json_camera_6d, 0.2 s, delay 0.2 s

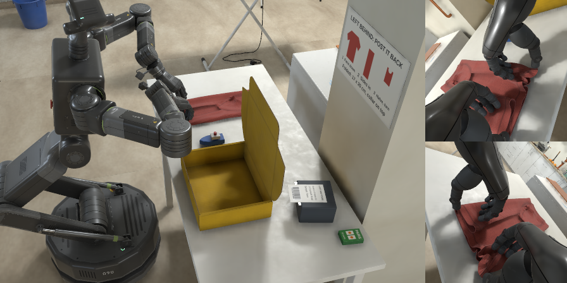R -138 -86 1859, -1 75 66, 64 -50 58, 41, tips 15 19 124, 21 75 126, 4 75 125, -13 76 122, -28 77 109. L -167 -156 1938, 0 75 66, -94 -23 26, 42, tips 15 -19 124, 21 -75 125, 4 -76 125, -13 -75 121, -28 -77 109. Base. Camera 1187, 0 -75 -66
{"right": {"position": [-0.138, -0.086, 1.859], "rotation": [-0.765, -0.430, 0.479, 0.644, -0.504, 0.576], "gripper": 0.041, "thumb": [0.015, 0.019, 0.124], "index": [0.021, 0.075, 0.126], "middle": [0.004, 0.075, 0.125], "ring": [-0.013, 0.076, 0.122], "little": [-0.028, 0.077, 0.109]}, "left": {"position": [-0.167, -0.156, 1.938], "rotation": [-0.349, 0.618, -0.705, -0.937, -0.230, 0.263], "gripper": 0.042, "thumb": [0.015, -0.019, 0.124], "index": [0.021, -0.075, 0.125], "middle": [0.004, -0.076, 0.125], "ring": [-0.013, -0.075, 0.121], "little": [-0.028, -0.077, 0.109]}, "base": [0.000, 0.000, 0.000]}

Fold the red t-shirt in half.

{"right": {"position": [-0.139, -0.082, 1.863], "rotation": [-0.765, -0.430, 0.479, 0.644, -0.504, 0.576], "gripper": 0.041, "thumb": [0.015, 0.018, 0.124], "index": [0.021, 0.075, 0.126], "middle": [0.004, 0.075, 0.125], "ring": [-0.013, 0.076, 0.122], "little": [-0.028, 0.078, 0.109]}, "left": {"position": [-0.167, -0.151, 1.943], "rotation": [-0.349, 0.618, -0.705, -0.937, -0.231, 0.262], "gripper": 0.041, "thumb": [0.015, -0.018, 0.124], "index": [0.021, -0.075, 0.125], "middle": [0.004, -0.076, 0.125], "ring": [-0.013, -0.076, 0.121], "little": [-0.028, -0.078, 0.109]}, "base": [0.000, 0.000, 0.000]}
